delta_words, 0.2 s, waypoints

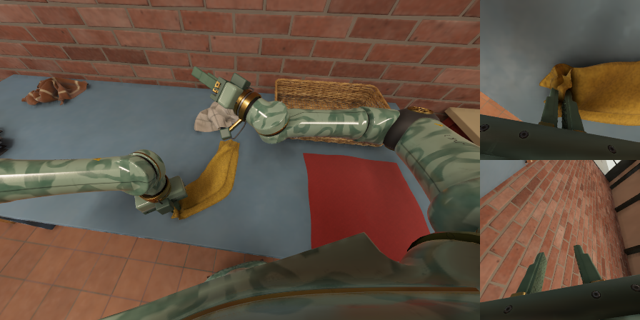R -88 206 400, -77 -18 61, -41 -60 -69, 44. L -198 483 163, 0 100 0, 90 0 43, 8. Base. Head -15 55. Camera 499, 0 82 57, 100 0 0

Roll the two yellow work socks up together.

R left 10 up 20 near 50 tipaway 54 cw 2 tipright 21 L down 2 tipaway 0 close 1 B500500500
